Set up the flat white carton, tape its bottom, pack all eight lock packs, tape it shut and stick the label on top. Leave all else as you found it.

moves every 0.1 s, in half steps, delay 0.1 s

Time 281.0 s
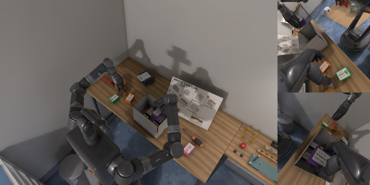C552 R525807444510599490430514570050t516513625i521578626m504578625r488577621l472590609e539789366 L442813514488598513431482570076t515499624i521408626m504408625r487408621l473406607e375789486

R598510405 L624478416503500502500e578486511
R586528414 L634496409503498502500e594498506
R569556431 L640504404503498502500e612506499
R551584446 L642504405503500502500e623506490
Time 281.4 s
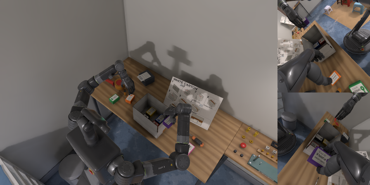C552 R545812426510599491430513570050t516513625i521578626m504578625r488577621l472590609e546792347 L470809496485598515431479569076t515499624i521408626m504408625r487408621l473406607e396786488

R534610463498502499500e496544448 L642504405503500502500e630500480
R525624471e490546456 L643504403505500503500e633494469
R522632476 L643504403e635488459
R518628478 L633504411504500501500
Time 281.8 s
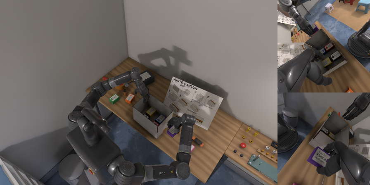C552 R550832420510599490431514571050t516513625i521578626m504578625r488577621l472590609e545798340 L494810480482597517432475569076t515499624i521408626m504408625r487408621l473406607e415786485

R510584485 L587502440
R502534494 L537500472
hold
hold
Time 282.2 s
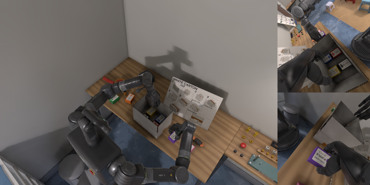C552 R553846418510599490431514571050t516513625i521578626m504578625r488577621l472590609e542805336 L510811470482596519432474568076t515499624i521408626m504408625r487407621l473406607e432784478

L495498504500500500500
hold
hold
hold
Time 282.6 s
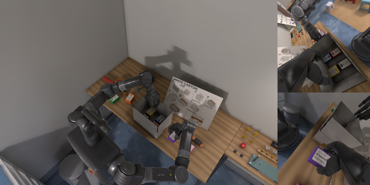C552 R552846418510599490431514571050t516513625i521578626m504578625r488577621l472590609e542805336 L509811471482597519432474568076t515499624i521408626m504408625r487407621l473406607e432784478

hold
hold
R494496501 L493498503
hold
R496496502
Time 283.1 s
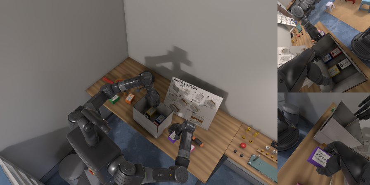C552 R552846418510599490431514571050t516513625i521578626m504578625r488577621l472590609e542805336 L509811471482597519432474568076t515499624i521408626m504408625r487407621l473406607e431784478

hold
hold
hold
L497550505500498500500
L497600510
